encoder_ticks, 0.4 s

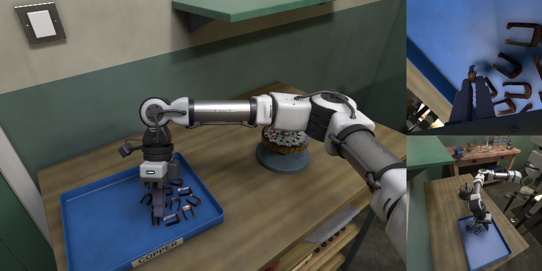R joints 18 87 -87 97 -68 89 10, 609 301 42, -40 15 -90, 84 -32 -43, 7. Torso joints 560. Base. Camera 202 284 522, 79 -18 -58, -26 -97 -5
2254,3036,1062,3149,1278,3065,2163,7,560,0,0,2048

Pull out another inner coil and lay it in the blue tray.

2254,3035,1062,3149,1278,3065,2163,22,560,0,0,2048
